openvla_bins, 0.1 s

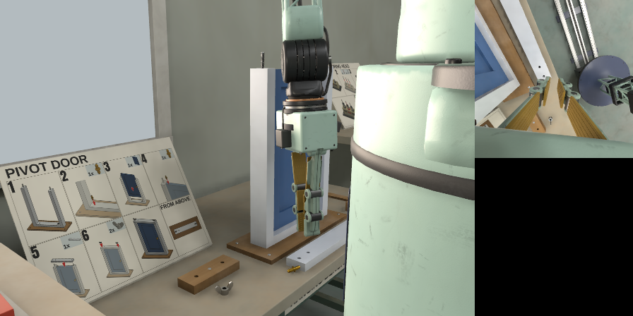R 151 138 885, 5 98 18, 32 15 -93, 22. Base. Camera 455, -1 -97 -23

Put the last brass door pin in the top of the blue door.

120 135 129 131 128 131 32 128 128 128
